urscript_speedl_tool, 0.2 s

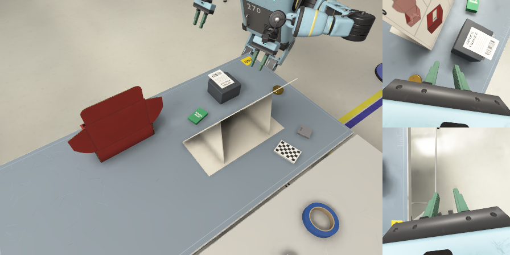R 40 727 1262, -32 90 -30, -72 -3 69, 34. L 301 728 912, -29 90 -34, -73 3 69, 34. Base. Camera 879, 0 80 61, 100 0 0

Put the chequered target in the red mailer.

speedl(in_tool([0.000, 0.000, 0.000, 0.00, 0.00, 0.00]), a=5) # right
rq_move(175) # right
speedl(in_tool([0.000, 0.000, 0.000, 0.00, 0.00, 0.00]), a=5) # left
rq_move(177) # left
set_base([-0.001, 0.044, -0.09])
